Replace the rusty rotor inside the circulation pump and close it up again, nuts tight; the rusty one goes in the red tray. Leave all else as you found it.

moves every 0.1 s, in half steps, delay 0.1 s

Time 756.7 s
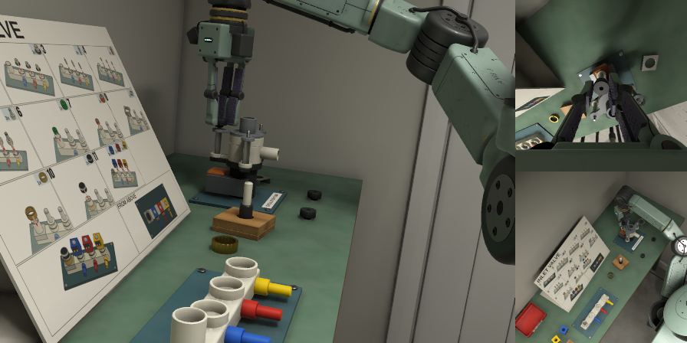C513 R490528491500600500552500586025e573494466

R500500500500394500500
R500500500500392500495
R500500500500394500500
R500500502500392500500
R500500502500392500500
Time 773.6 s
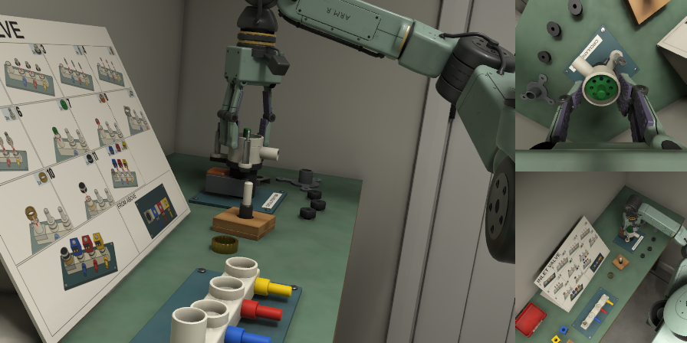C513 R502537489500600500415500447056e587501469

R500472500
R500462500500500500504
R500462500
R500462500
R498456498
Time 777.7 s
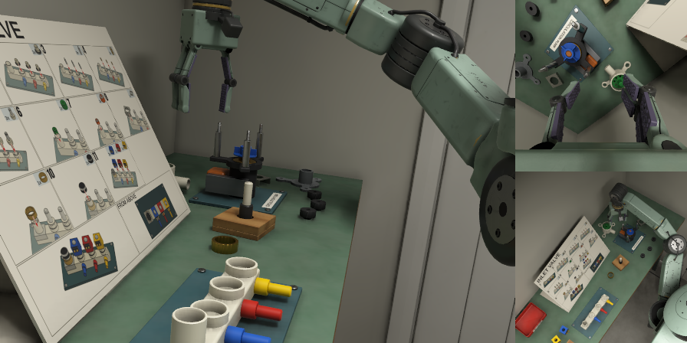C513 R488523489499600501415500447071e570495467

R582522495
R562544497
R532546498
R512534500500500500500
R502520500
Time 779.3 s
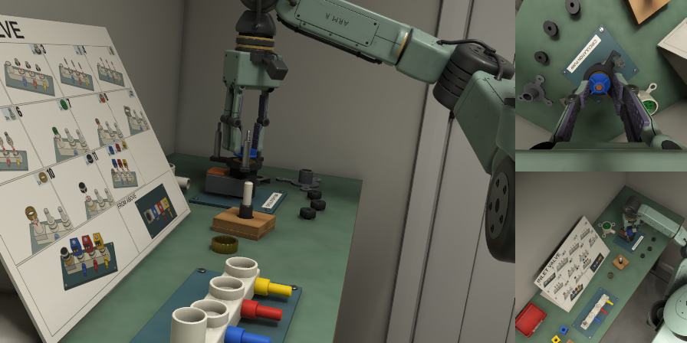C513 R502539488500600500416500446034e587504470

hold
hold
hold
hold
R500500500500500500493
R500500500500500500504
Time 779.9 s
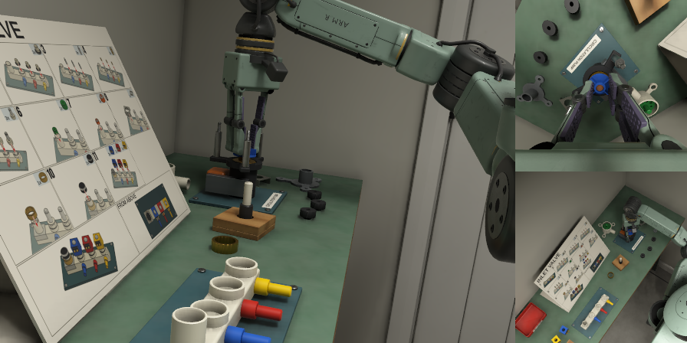C513 R502539488500600500416500446024e587504470

hold
hold
R500494500
R500488500
R500484500
R500484500
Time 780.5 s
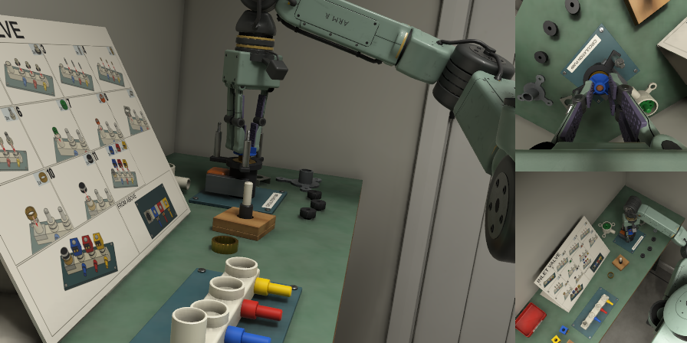C513 R502537488500600500416500447024e587503470

R500482500
R500476500
R502460498e495474491
R507444491
R518444473
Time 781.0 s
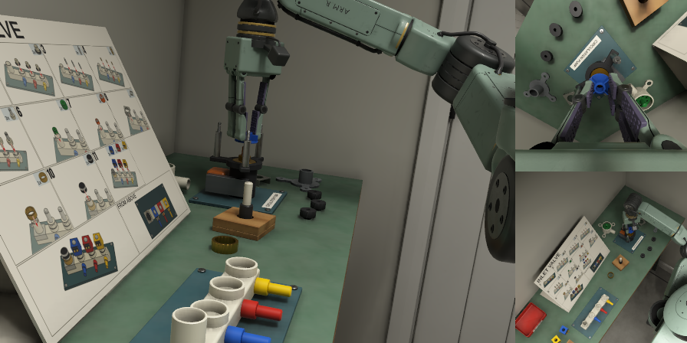C513 R502530488500600500416500446024e586498468

R534456453
R546486437
R554516426
R554542424
R552556426
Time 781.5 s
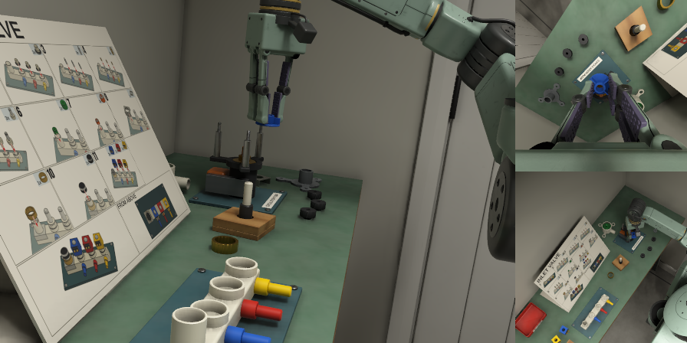C513 R513525473499600501416500446024e600497466

R547564433e560526494
R545572435
R542576440
R539580444
R530578457
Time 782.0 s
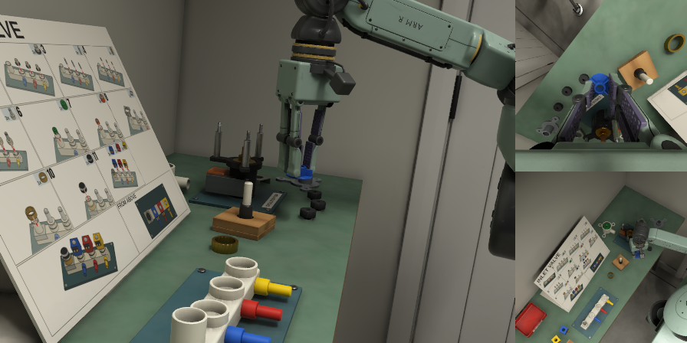C513 R525543456499600501416500446024e614505464

R522574469
R512556482
R505538493
R502516500e504502497
hold
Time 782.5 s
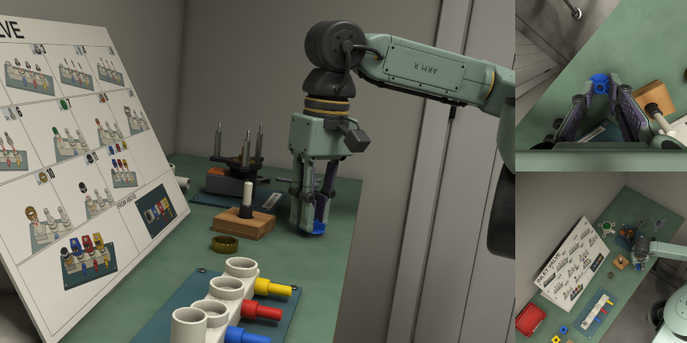C513 R529558450500600500415500447024e618512464

hold
hold
R500502500500500500514
hold
hold
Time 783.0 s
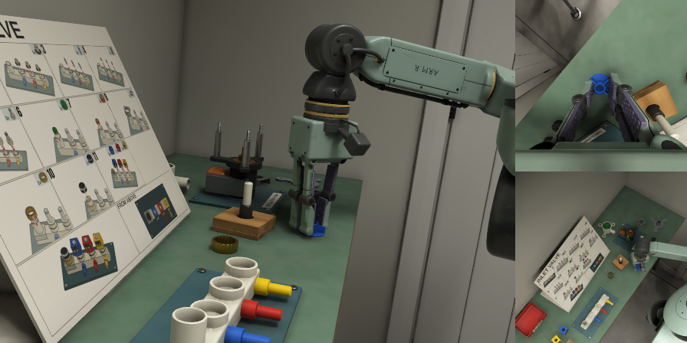C513 R529558450499600500415500447028e618511464

hold
hold
hold
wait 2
R498476502
R497448505500500500494
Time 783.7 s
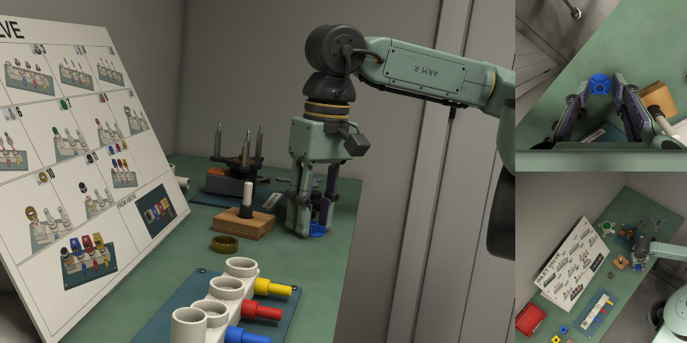C513 R529557450500600500415500447038e618511464

R487428520
R475420536
R465418549
R460422558
R457428565e446462506
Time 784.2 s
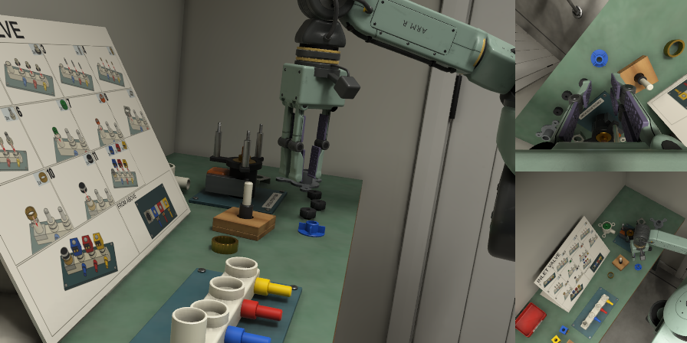C513 R522536460499600500415499447032e609502465

R455436567e444464504
R451444571e438470505
R448456576e434480507
R446476578e434486507
R446496578502500500500
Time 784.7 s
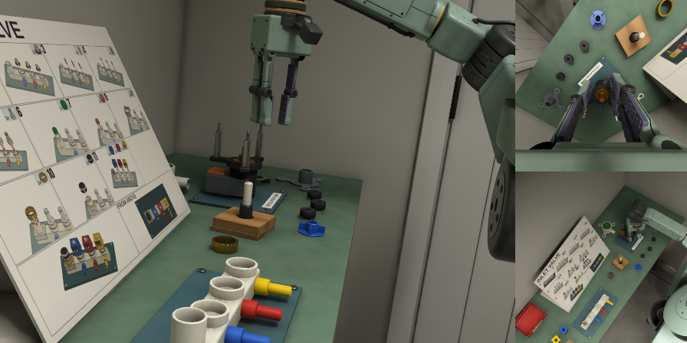C513 R509523479500600499416499447032e592495466

R460528560
R473552540
R487554520
R493540507
R498520500
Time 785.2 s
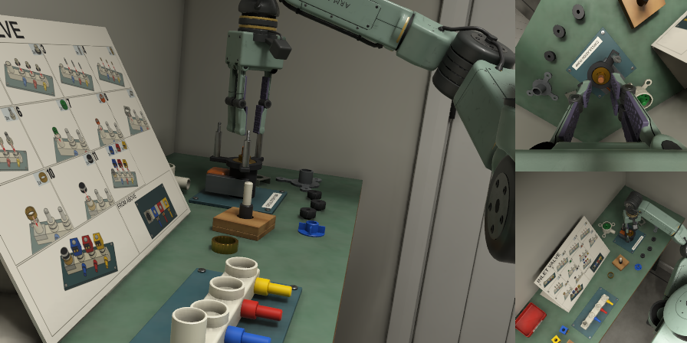C513 R502532488500600500416500446032e586500469

hold
hold
hold
R500512500
R502524500
R502530502
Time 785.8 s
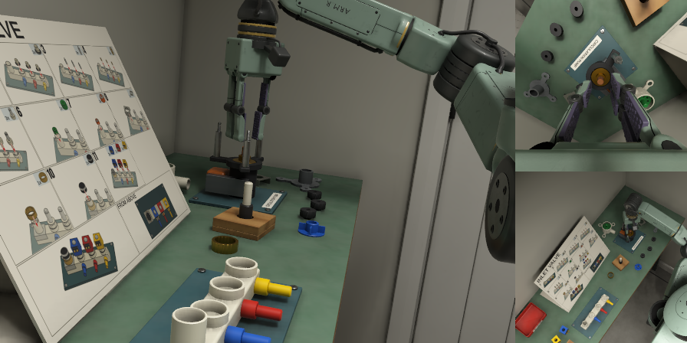C513 R502535488500600500416500446032e587501470

R500528502
R500528500
R500522500500500500482
R500514500
R500506500
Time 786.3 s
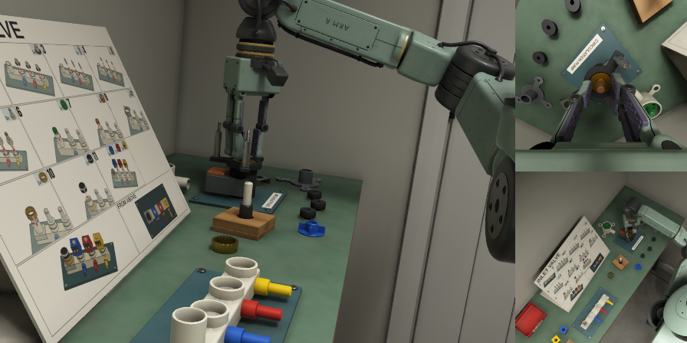C513 R502541489500600500416500446028e588504470

hold
hold
R500490500
R500478500500500500493
R500472500500500500504
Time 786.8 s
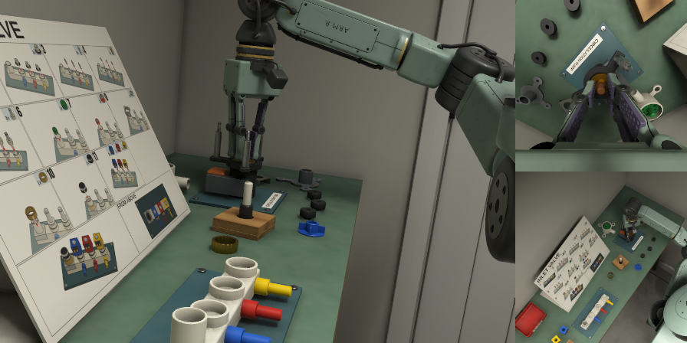C513 R502541489500600500416500446019e587503470

R500470500
R500468500
R499462496
R500444484
R501426467
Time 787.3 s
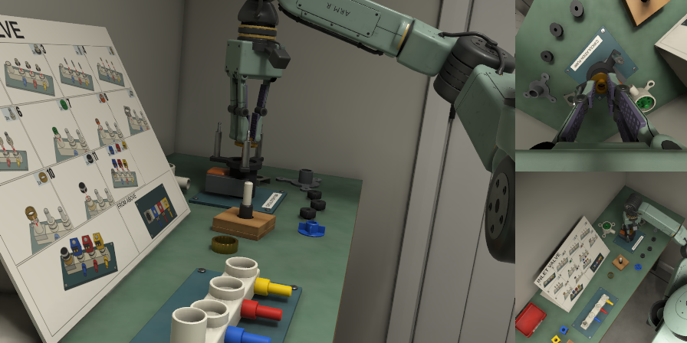C513 R503532488500600500415500447019e586498469

R503432437e498470488
R503450409e503480492
R503476395e504496497
R503494391e502502500
R500508403
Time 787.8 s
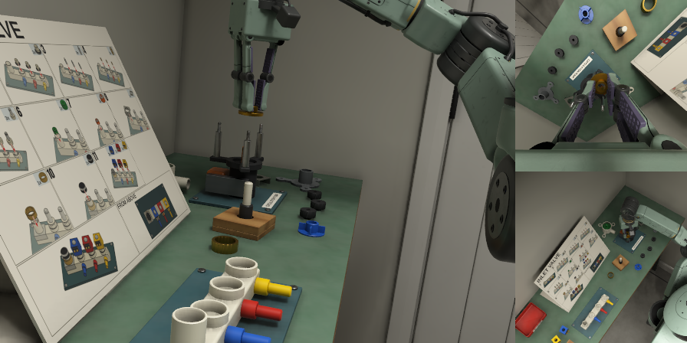C513 R503518467500600501416500446019e586494467

R498516415
R498518440
R496518460
R497510482
hold
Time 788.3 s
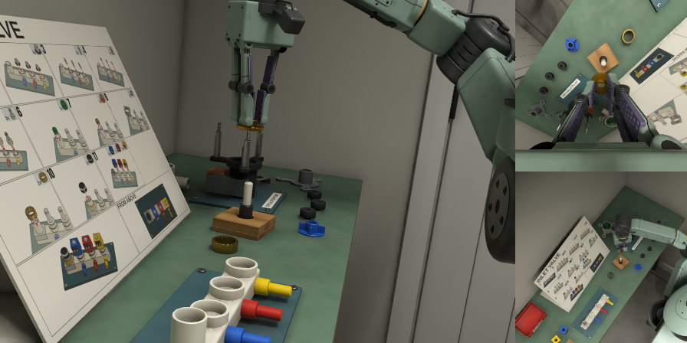C513 R503522450500600500416500446019e586494467

hold
hold
R501522494
R505546489
R508560485
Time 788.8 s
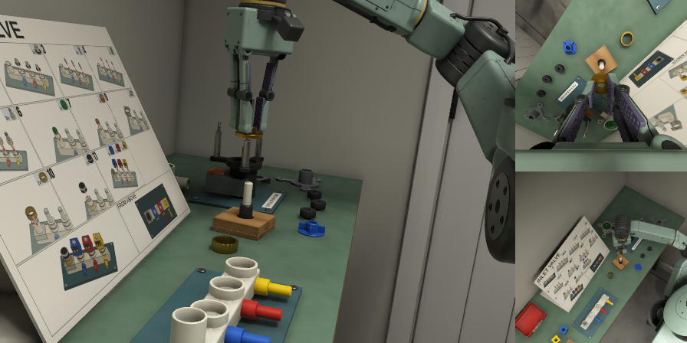C513 R504527449500600500416500446019e586496468

R510560482
R507550489e513518506
R501536496
R500516500
hold
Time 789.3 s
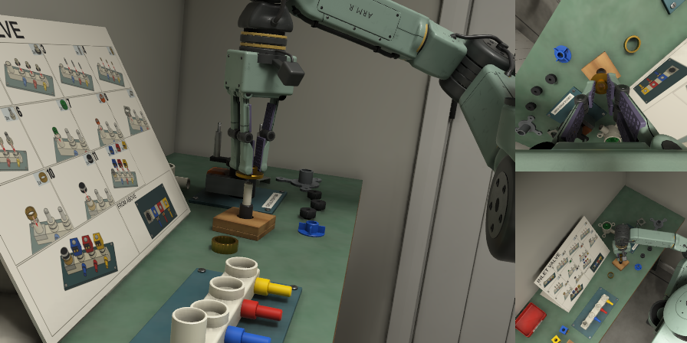C513 R505538447500600500415500447019e589501469

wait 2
R500500500
R500502500
R502506500
R502508500
R500510500
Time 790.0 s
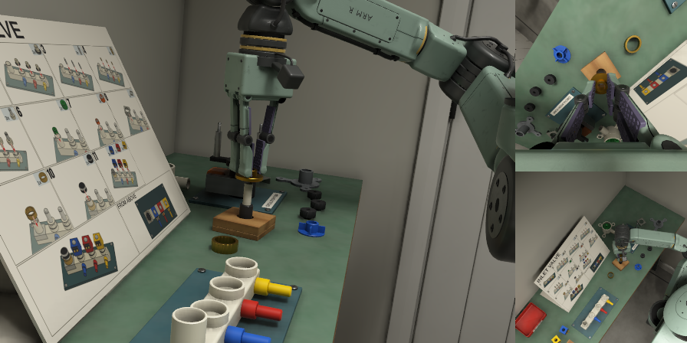C513 R505539447500600500416500447019e589502469

R500510500
R500512500
R500512500
R500512500
R500512500
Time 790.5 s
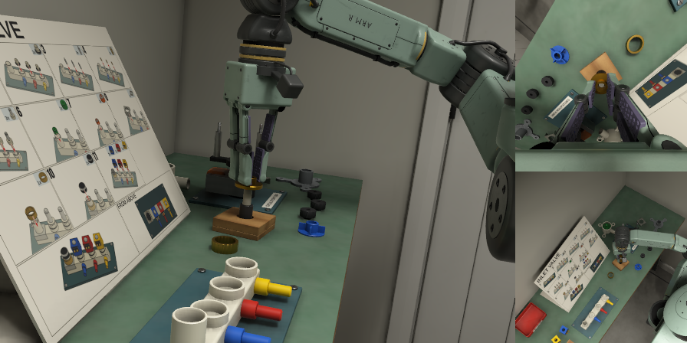C513 R505542447500600500416500446019e589503470

R500510500
R500510500
R500510500
R500512500
R500512500
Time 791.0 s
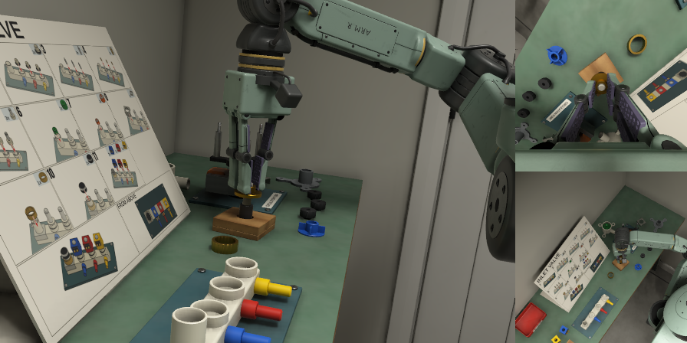C513 R505545447500600500416500446019e590505470

R500512500
R500510500
R500510500
R500508500
hold
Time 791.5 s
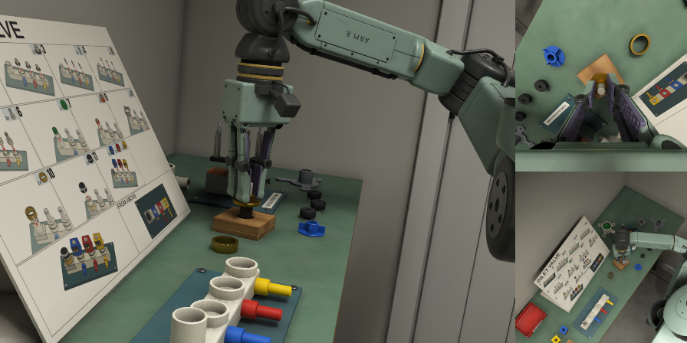C513 R505548447500600500416500446019e590506471

hold
R500502500500500500513
hold
hold
hold
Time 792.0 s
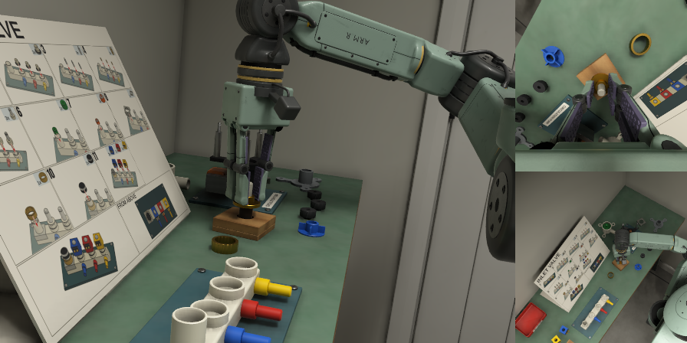C513 R505548447500600500416500447031e590506471

hold
hold
R500474502
R501448508
R506426527
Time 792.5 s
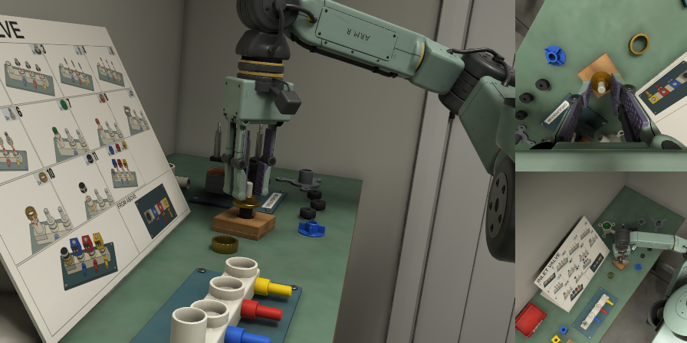C513 R505543447500600500415500447032e590504470

R509420549500500500493
R506426568
R500438583e497478492
R493454594e489484495
R490468600e486472490
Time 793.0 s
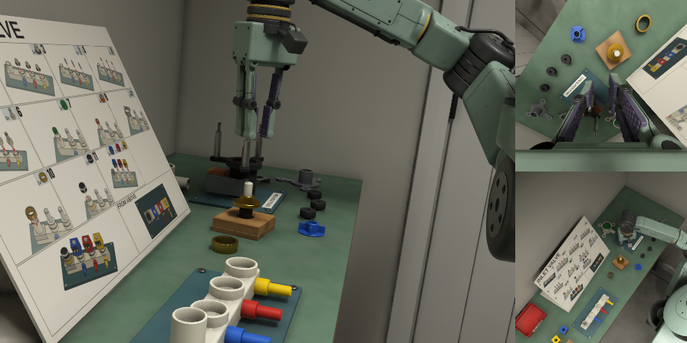C513 R505525466500600499415499447025e589498468

R488486601e484472490
R488500601e479488497
R491526578
R493548553
R495550525
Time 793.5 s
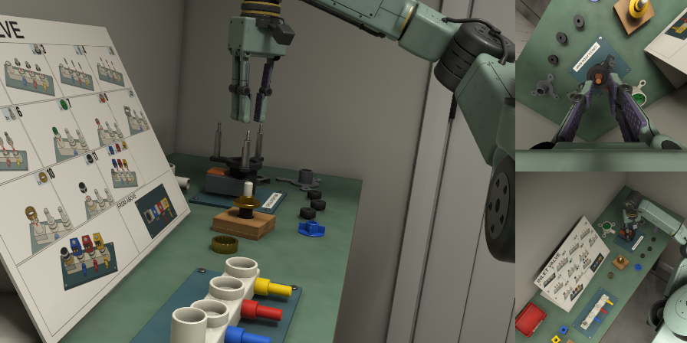C513 R503528488500600499415499447025e585498468

R499536508
R500520500
hold
hold
hold
R500514500
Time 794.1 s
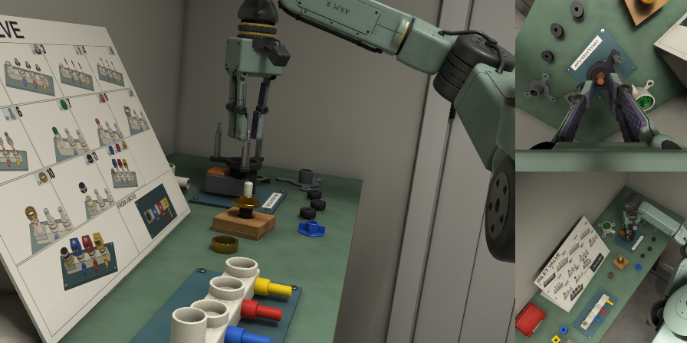C513 R502533488500600500415500447025e586500469

R502528500
R502532500
R500528500500500500482
R500518500
hold
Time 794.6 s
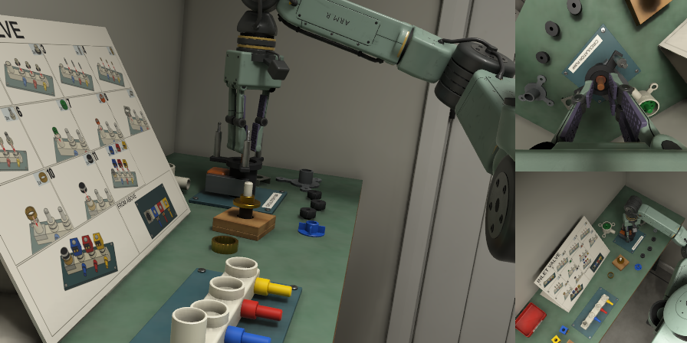C513 R502540488500600500416500446022e588503470

hold
R500500500
hold
R500500500500500500497
R500498500
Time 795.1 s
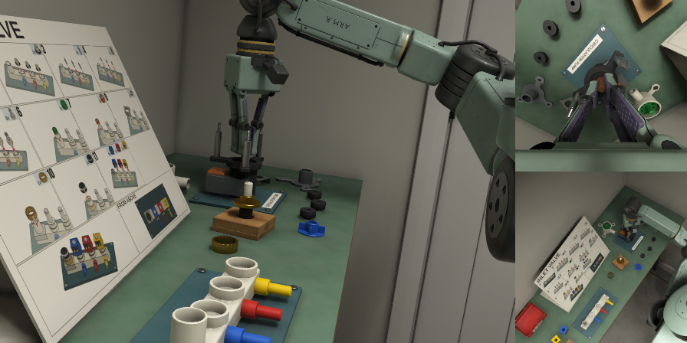C513 R503540488500600500415500447010e588504470

R500486500
R500470500
R500462500
R500460500
R500454500
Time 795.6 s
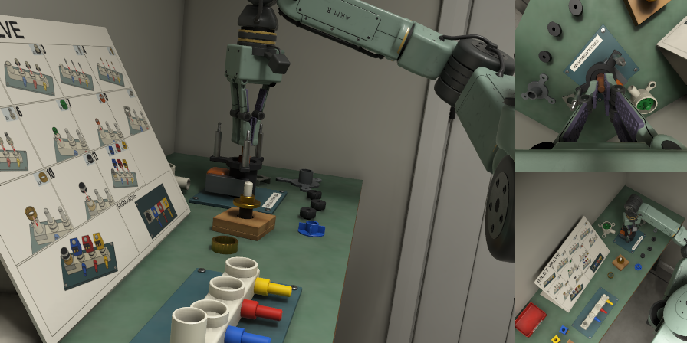C513 R503534489500600500415500447009e586500469

R500444500
R500438500
R500436500
R500444498e481484493
R503454492e486496498
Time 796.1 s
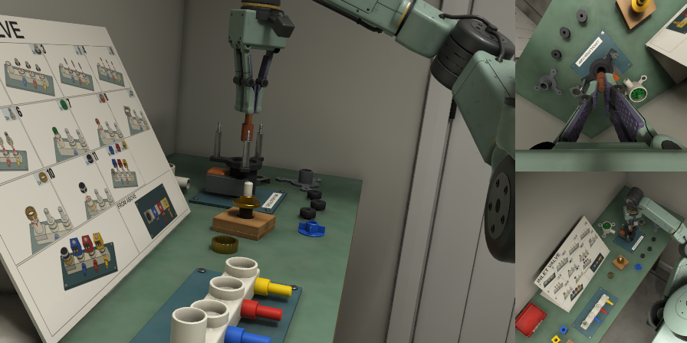C513 R503519489500600500416500447009e582494467

R516474469e510502501
R530490443
R543498419
R545500405
R542502397
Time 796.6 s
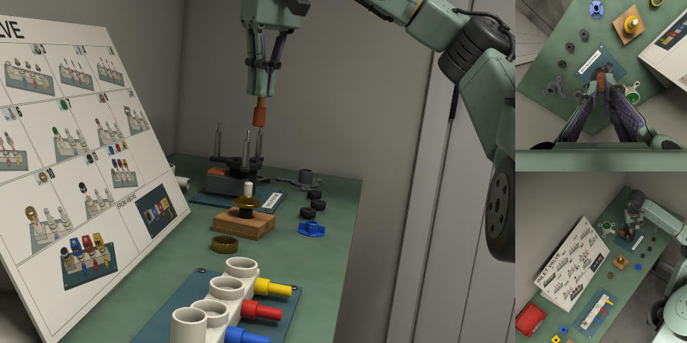C513 R510514475499600501416500447009e591494466

R532504397
R515504393e510500499
R497504389e480502505
R482504385e460498506
R476506390e446498506
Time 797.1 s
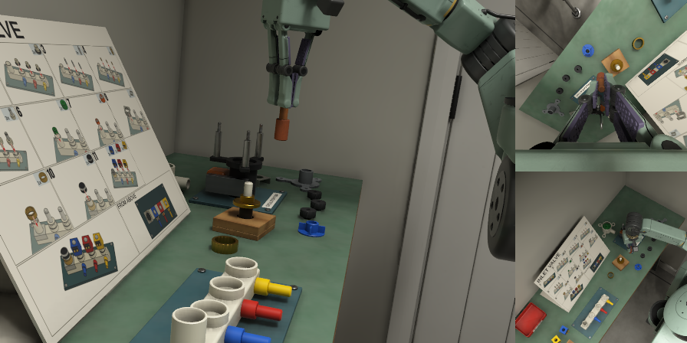C513 R514515447500600501415500447009e592493466

R474506389e438496505
R473506391e432494502
R473506391e432482493
R474506390e433474485
R475506392e429474482
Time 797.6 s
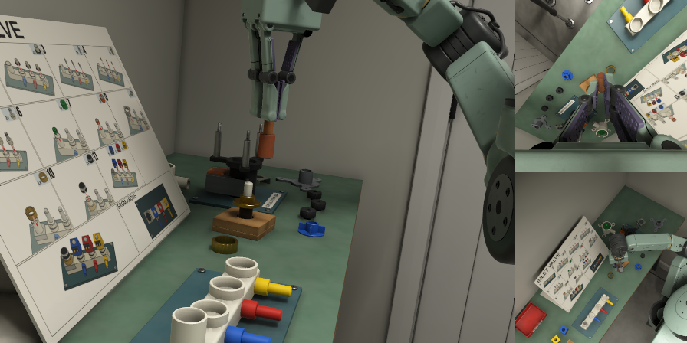C513 R508516419500600501415501447009e575489464

R474506389e428468474
R472506389e417476471
R475506392e405490471
R475508392e392504467
R475508392e387510459
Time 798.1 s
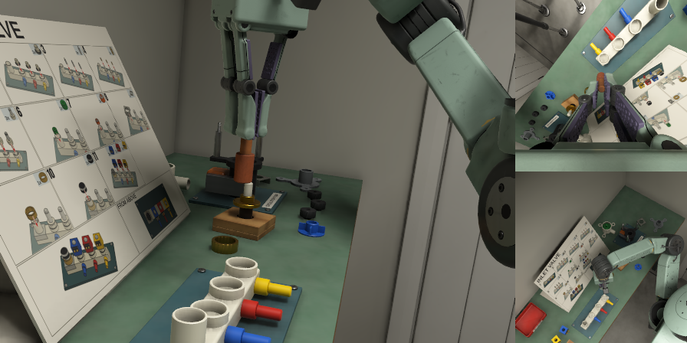C513 R501518390500600501415501447009e551484456

R473508391e394504448
R473506391e399502440
R474508390e403502431
R475508394e409510428
R475510392e414510419
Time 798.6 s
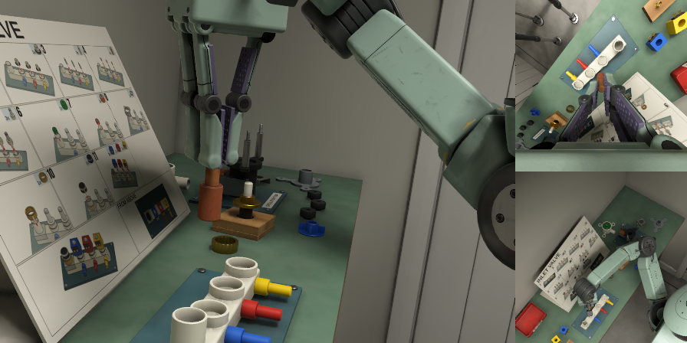C513 R495520361500600501415501447009e524485439

R471510393e425506416
R459510399e427518411
R446510407e435520410
R430512421
R416512437
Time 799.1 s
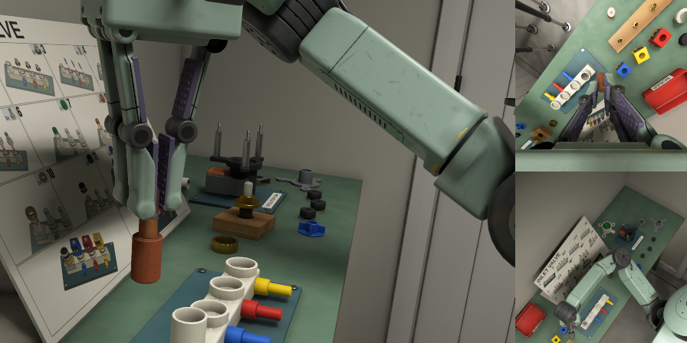C513 R484522334501600501415501447009e506488414

R401512457
R390514477
R391514499
R389516514
R388518522
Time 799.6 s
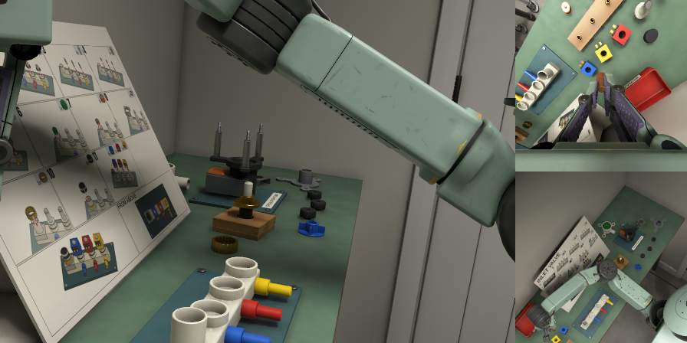C513 R459526326501600500415501447009e500493400

R389522526e487514462
R398524524e490512459
R412526522
R438526517
R463524511
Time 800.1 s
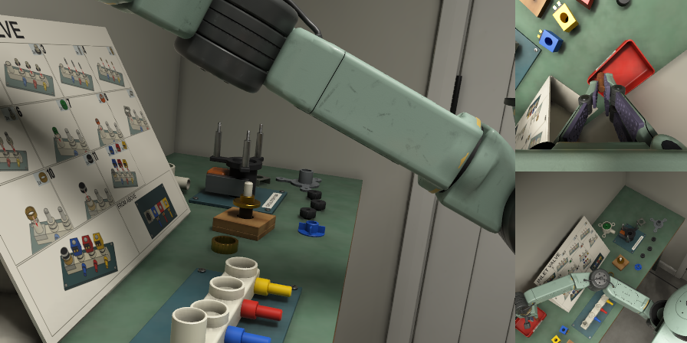C513 R433532330501600500415501447009e496498388

R483514508
hold
hold
hold
hold
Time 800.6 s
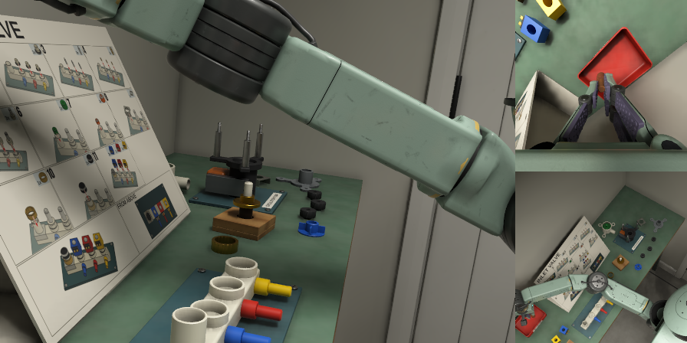C513 R430534331500600500415500447009e496498388

hold
R498516502
R496534503
R496546503
R498544500
R500536500
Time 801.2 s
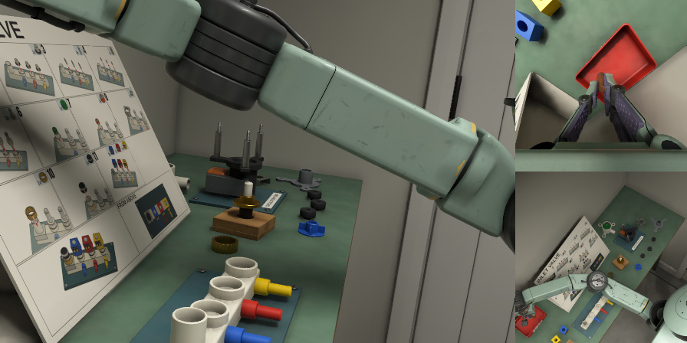C513 R430542332500600500415500447009e495502391

R500526500
R500516500
hold
hold
hold
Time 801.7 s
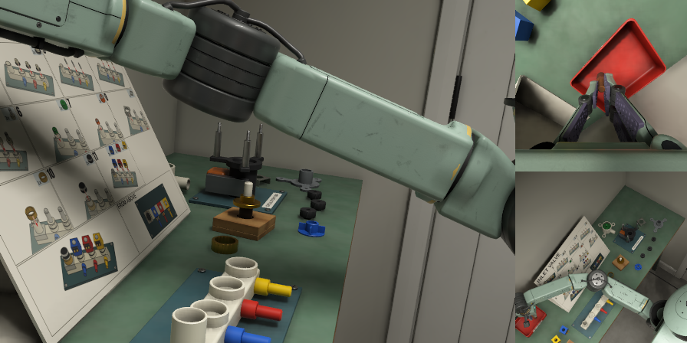C513 R430546332500600500415500447009e494504392

R500500500500500500516
hold
hold
hold
hold
hold
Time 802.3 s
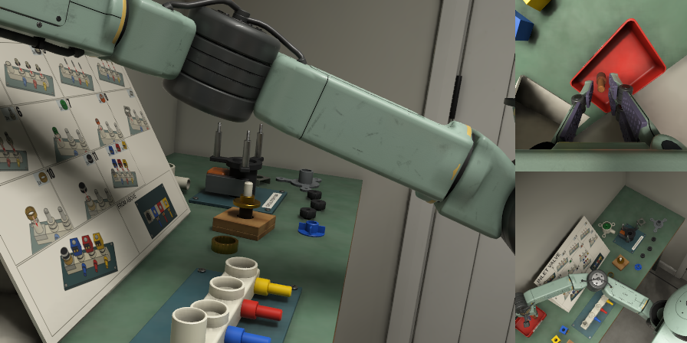C513 R430546332500600500415500447026e494504392

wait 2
R502474500
R510448499
R535432493
R565436487
R587452484
